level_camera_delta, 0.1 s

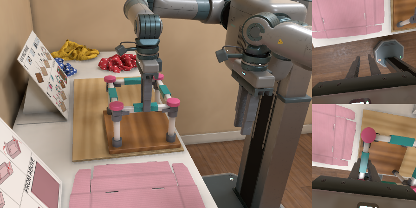R -15 469 921, 0 100 0, -22 0 98, 26. L 247 419 722, 0 100 0, -20 0 98, 31. Base. Camera 640, 2 45 89, 100 -4 0

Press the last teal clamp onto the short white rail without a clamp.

R500507501500500500474 L500500500 B500500500
